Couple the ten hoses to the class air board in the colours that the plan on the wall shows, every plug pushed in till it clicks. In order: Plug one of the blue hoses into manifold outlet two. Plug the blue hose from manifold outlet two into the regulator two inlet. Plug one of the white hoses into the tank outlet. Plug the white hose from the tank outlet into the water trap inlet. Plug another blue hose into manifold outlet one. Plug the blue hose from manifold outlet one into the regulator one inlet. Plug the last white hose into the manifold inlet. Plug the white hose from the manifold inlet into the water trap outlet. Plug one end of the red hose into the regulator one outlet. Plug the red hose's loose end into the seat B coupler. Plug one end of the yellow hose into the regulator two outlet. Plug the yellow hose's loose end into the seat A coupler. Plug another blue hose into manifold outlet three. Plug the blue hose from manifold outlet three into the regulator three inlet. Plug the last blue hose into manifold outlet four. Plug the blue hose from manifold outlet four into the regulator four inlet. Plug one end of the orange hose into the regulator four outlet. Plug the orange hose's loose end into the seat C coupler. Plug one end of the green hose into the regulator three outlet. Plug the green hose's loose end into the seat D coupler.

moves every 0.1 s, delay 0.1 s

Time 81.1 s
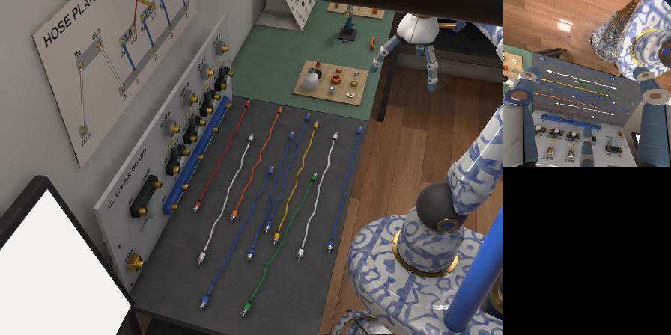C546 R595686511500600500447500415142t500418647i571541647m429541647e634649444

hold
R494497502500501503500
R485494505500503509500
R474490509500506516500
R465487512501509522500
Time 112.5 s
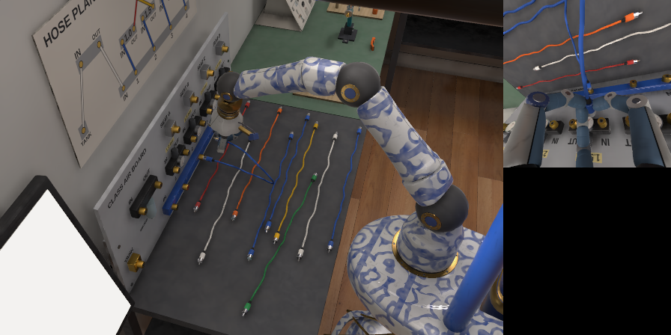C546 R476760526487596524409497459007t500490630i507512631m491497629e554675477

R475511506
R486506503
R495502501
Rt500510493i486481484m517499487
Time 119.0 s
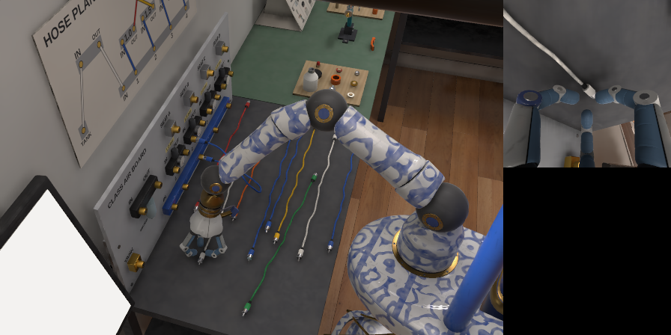C546 R463799459478596481513484402027t500479632i519510632m481511633e543692479

hold
hold
R500501500
R500503500500498500500
R500505500500497500500
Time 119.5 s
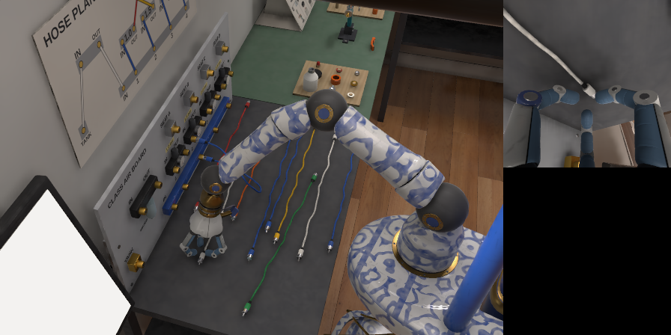C546 R463799459478596481513484402027t500479632i519510632m481511633e542692479

R500505499500496500500
R500505499500496500500
R500506499500496500500
R499505499500497500500
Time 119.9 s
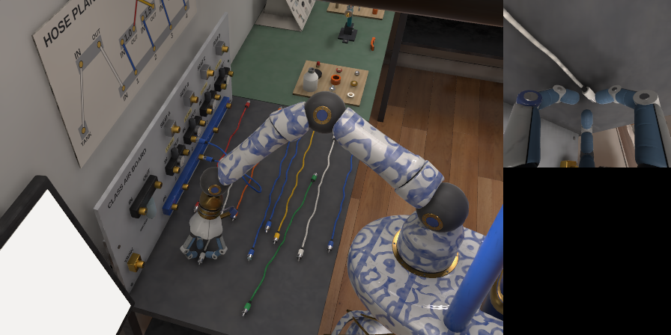C546 R463802458479596480519484403027t500479632i519510632m481511633e542695480

R499505499500498500500
R500505499
R501505500
R500504500
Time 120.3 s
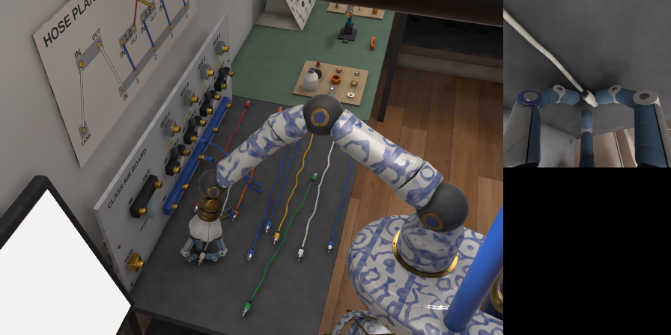C546 R463804458480596479521484404027t500479632i519510632m481511633e541697480

R500504500
R500504500
R501504500
R500500500t500499501
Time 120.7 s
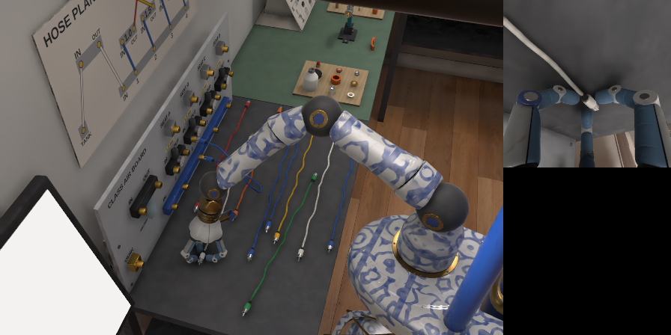C546 R463805458480596479521484404027t500479632i519511632m481511633e540698480

hold
R500499500
hold
Rt500499501
hold
Rt500502501i498499500m503499500
R501501500500501500500t500504500i496498500m504498500
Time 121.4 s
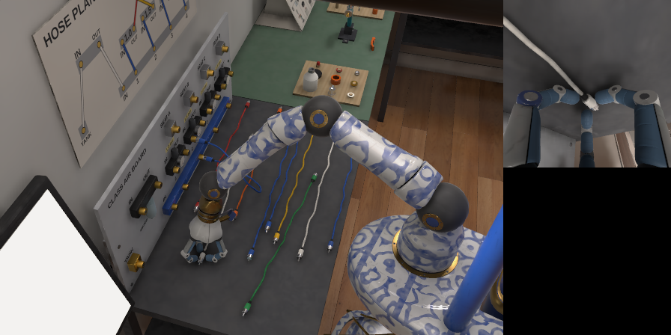C546 R463805458480596479521484404026t500479633i519510632m481510633e541698480

R502502500499502500500t500505500m504498500
R502502500t500504500i496498500m504498500
R501502500500501500500t500503500i496498500m504498500
R500502500t500503501i500500501m504498500
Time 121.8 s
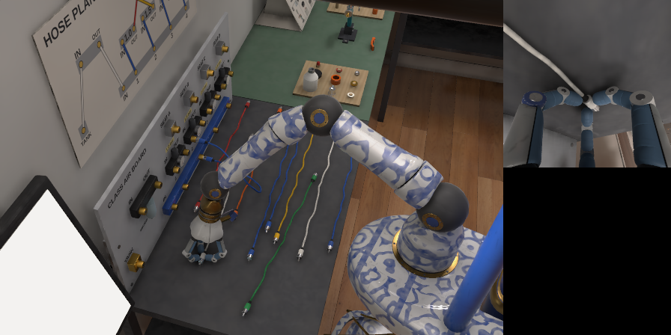C546 R463806458479596479519483403017t500484632i515509632m485508633e541697481

Rt500501499i496498497m504498497
Rt500508495i487492491m514493490
R500502499t500514490i479487483m520489482
Rt500515490i478487482m522489481
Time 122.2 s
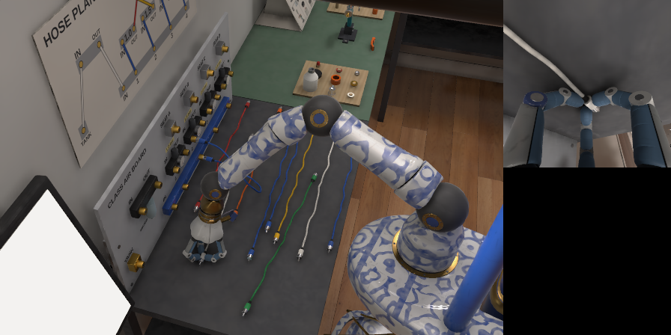C546 R463806458479596480519483403012t500487631i514508631m487505632e541697480

R500500500t500512492i480487484m518494485
R500496500t500507496i487487490m512501493
R500492500t500507496
R500488500
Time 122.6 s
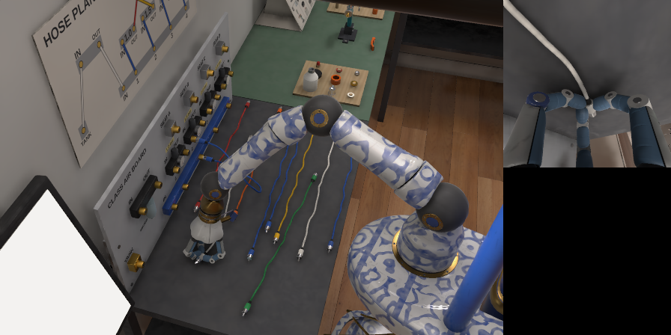C546 R463805458479596480519483403007t500490630i508512631m490497629e541697480

R500485500
R500482500
R500481500
R500488500
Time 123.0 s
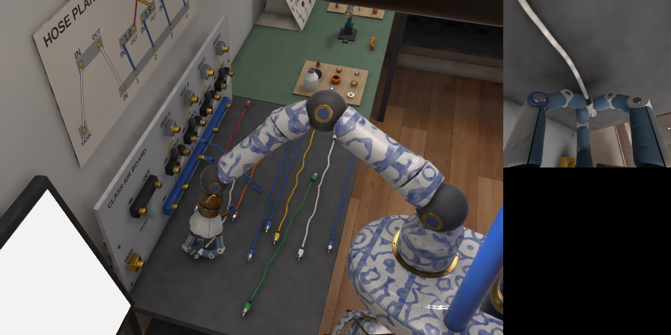C546 R463798458479596480519483403007t500490630i508512631m490497629e543692480

hold
hold
hold
R500488500
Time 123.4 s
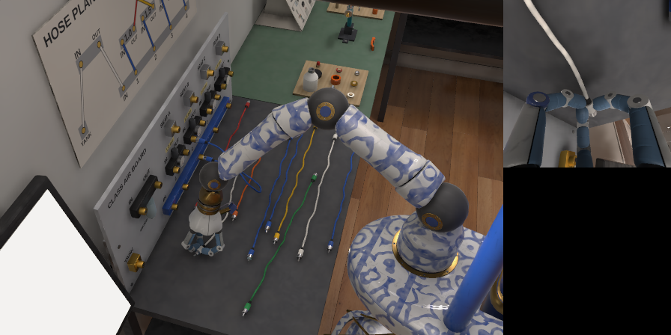C546 R463797458479596479519483403007t500490630i508512631m490497629e543692480

R501475499
R502463495
R504455490500501500500
R506448483499505499500t500508494i487486488m514500491
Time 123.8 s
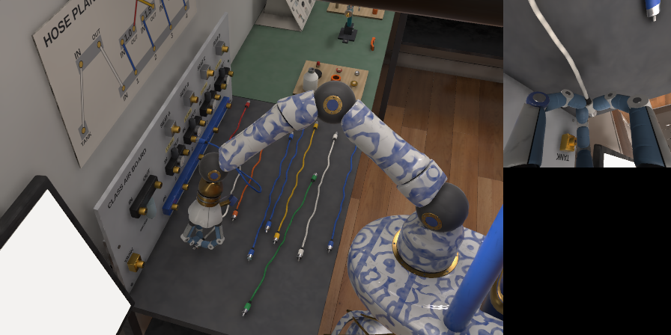C546 R464783456479596480518484403007t500490630i508512631m490497629e548683478

R508443477499510498500t500510493i486485486m516499489
R509441472499514497500t500511492i484484484m517498487
R511441469499516497500t500512491i483483483m518498486
R511441469498517497500
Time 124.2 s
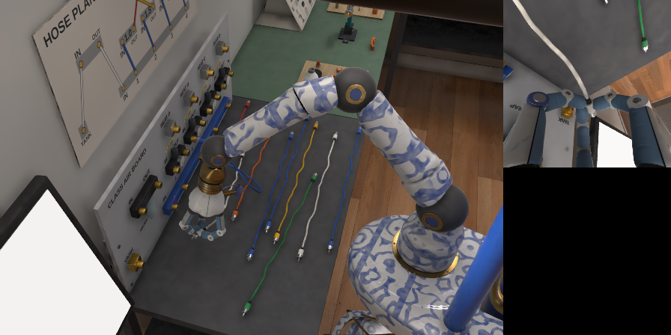C546 R467761447478596482503482402007t500490630i508512631m490497629e554671471

R511442469498517497500
R510442469498517496500
R510441468497517497500
R510441468497517497500
